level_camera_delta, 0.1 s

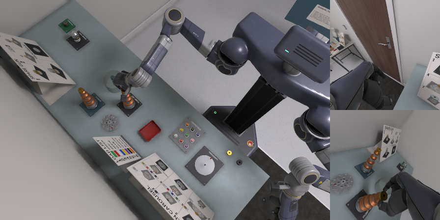R -204 1087 490, 0 100 0, -88 0 48, 16, tips 15 25 124, 15 67 124, 7 45 63, -10 43 56, -22 42 51. L 379 975 -57, -34 94 -7, -21 0 98, 32, tips 16 -14 124, 15 -79 125, 6 -43 74, -10 -40 66, -21 -39 59. Base. Camera 1300, 0 94 33, 100 0 0

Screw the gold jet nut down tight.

R500500500500451500501t500500500i500501500m500500501r500500500l501499500 L500500500500500500499t500500500i500500500m500500499r500500500l501500500 B500500500
